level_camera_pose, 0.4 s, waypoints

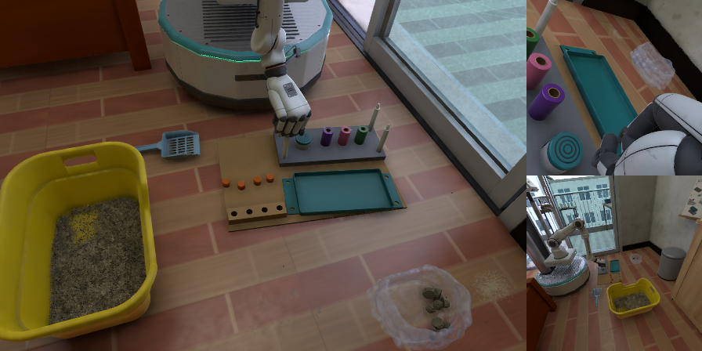R 107 796 799, -10 99 -9, 61 -1 -79, 0, tips 50 92 145, 29 59 90, 8 57 90, -14 53 83, -31 54 78. Base. Camera 895, 3 78 62, 100 -4 0
R527699450490599491561499421000t500500500i500500500m500500500r500500500l500500500 B500500500

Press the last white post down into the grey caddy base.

R526703450490599493561500421000m500500501
